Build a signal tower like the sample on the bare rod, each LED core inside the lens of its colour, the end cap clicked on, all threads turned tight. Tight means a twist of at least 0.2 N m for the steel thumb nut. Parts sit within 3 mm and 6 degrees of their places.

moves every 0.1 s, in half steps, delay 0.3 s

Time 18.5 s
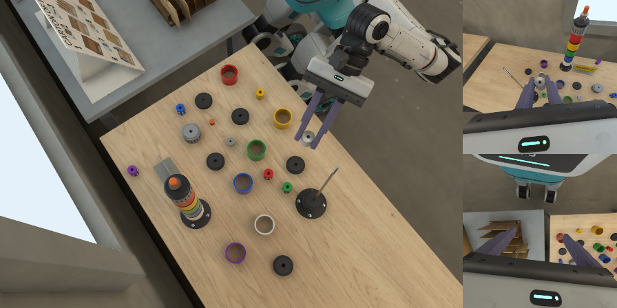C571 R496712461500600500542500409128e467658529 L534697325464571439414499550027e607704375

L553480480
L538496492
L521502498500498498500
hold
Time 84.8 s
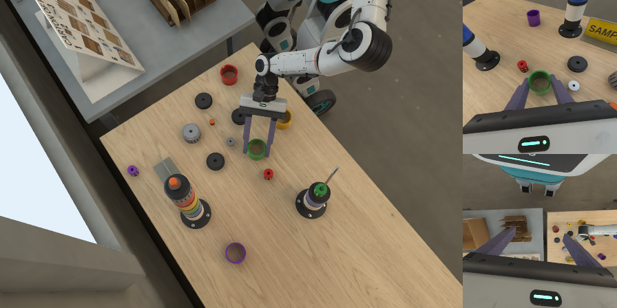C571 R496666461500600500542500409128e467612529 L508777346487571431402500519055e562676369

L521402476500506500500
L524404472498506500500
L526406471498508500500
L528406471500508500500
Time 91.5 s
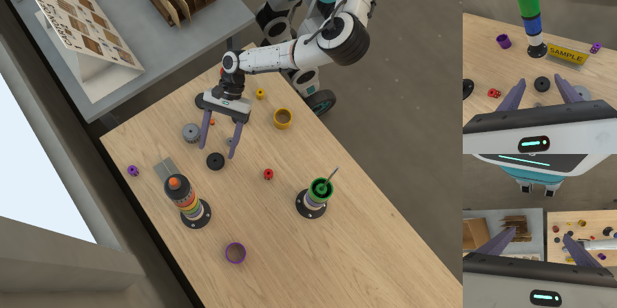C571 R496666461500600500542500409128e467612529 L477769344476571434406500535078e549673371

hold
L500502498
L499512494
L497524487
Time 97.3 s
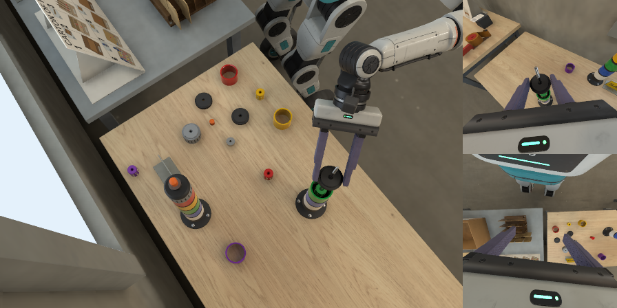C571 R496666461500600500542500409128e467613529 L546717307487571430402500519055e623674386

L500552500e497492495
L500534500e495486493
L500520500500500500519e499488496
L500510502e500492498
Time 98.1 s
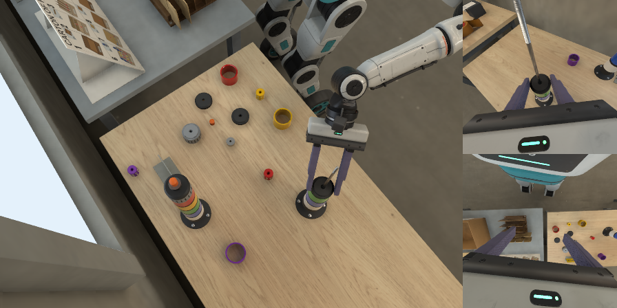C571 R496666461500600500542500409128e467612529 L546735307487571430402500519067e622672385

L500500500
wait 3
L504494521
L507488544500500500476
L512482572
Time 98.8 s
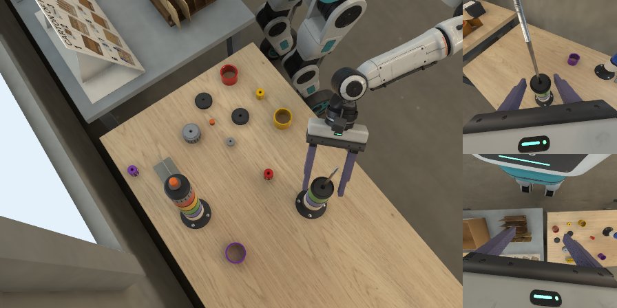C571 R496666461500600500542500409128e467612529 L546736307487571430402500519074e622672385

L510482590
L492498596500498500500
L472520594e484480480
L457538587500498500500e451462449
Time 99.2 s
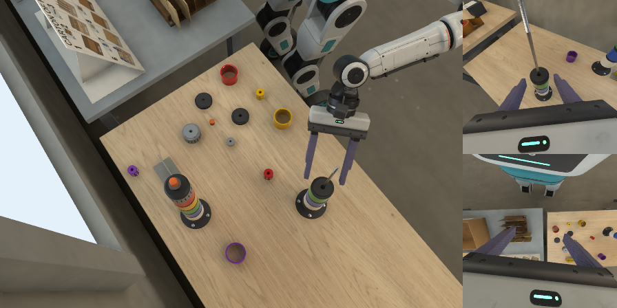C571 R496666461500600500542500409128e467612529 L548733319487571430402500519074e628673391

L450546582500496500500e420450424
L445550577e390460418
L443552578502498498500
L447548579502496500500e367500442
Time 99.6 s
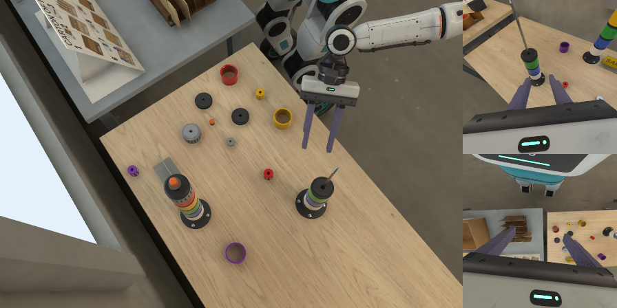C571 R496666461500600500542500409128e467612529 L542738339488570430401500517050e619666382

L450544584502496500500e366520458
L453540590502496500500
L458534595502496500500
L460528596
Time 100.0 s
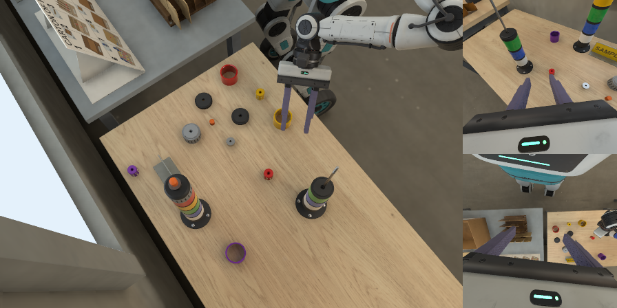C571 R496666461500600500542500409128e467612529 L532747354489570429401500515050e598664371

L460528596502498500500e365546519
L460530594502496500500e369544530
L461534590
L465544579500498498500
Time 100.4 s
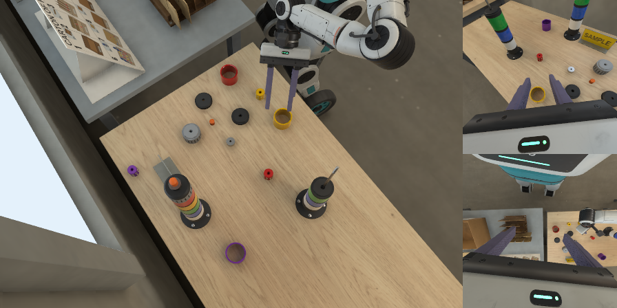C571 R496666461500600500542500409128e467612529 L522754374491570429401500513050e568673368

L471548563500498500500
L480542537502498500500
L491534512
L498520502
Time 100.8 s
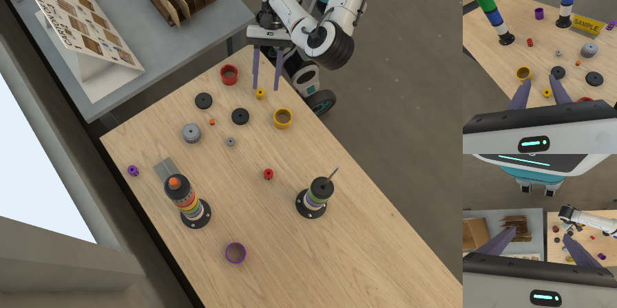C571 R496666461500600500542500409128e467612529 L513764395493570429401500510050e540688379

hold
hold
hold
L500512490
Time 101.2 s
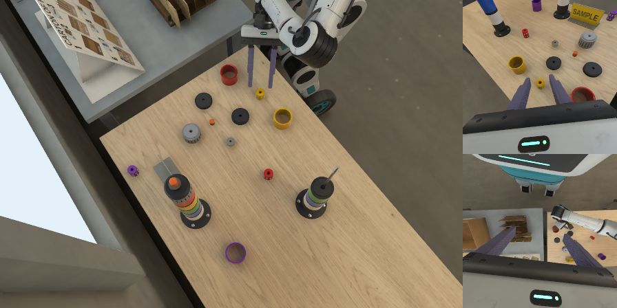C571 R496666461500600500542500409128e467612529 L511770398493571430400500509050e539691381

L501524484
L502536482
L501542486
L500534492e497508505
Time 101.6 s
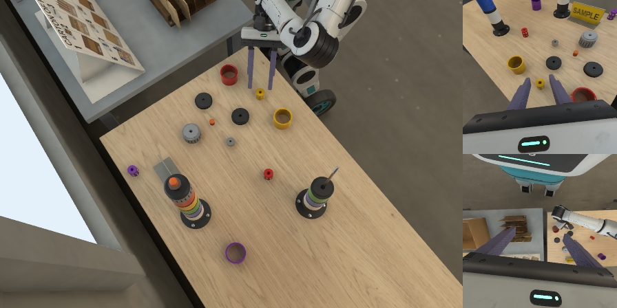C571 R496666461500600500542500409128e467612529 L512771397493571430400500509050e540691381

L501524496500500500472
L500514500
L500506500
L500502500
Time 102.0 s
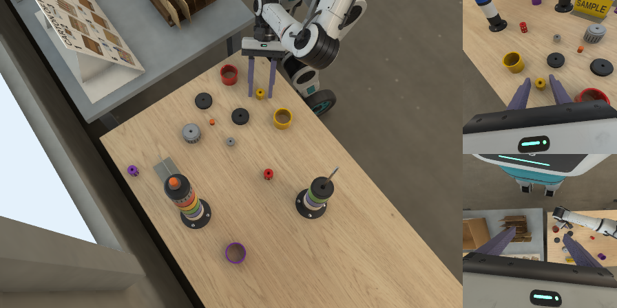C571 R496666461500600500542500409128e467612529 L512779394493571430400500509050e540693381

hold
L500500500
hold
hold
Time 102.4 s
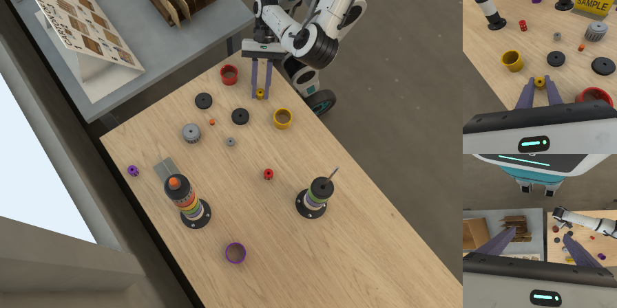C571 R496666461500600500542500409128e467612529 L512780394493571430400500509026e540694382

hold
L500478500
L501452496
L504428480
L508412463500498500500
L514410444498496500500e550432457
L518418432498496500500e563430460
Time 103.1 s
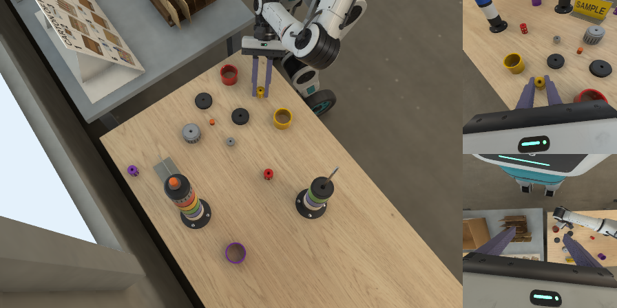C571 R496666461500600500542500409128e467612529 L512775394493571430400500509026e541691380

L519422426498496500500e579436465
L520424422498494500500e588438471
L520426422
L522428423500496500500
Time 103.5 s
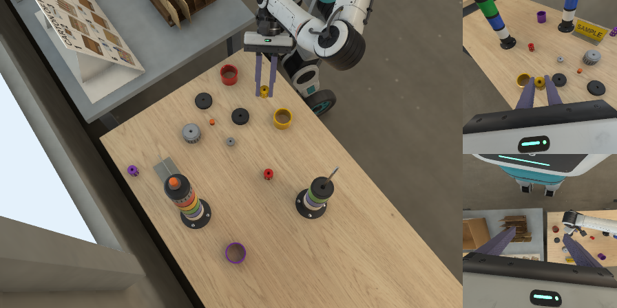C571 R496666461500600500542500409128e467612529 L515755381495571430400500507026e557674369

L524426423500496500500
L526424426498494500500
L527422428
L529420430498496500500
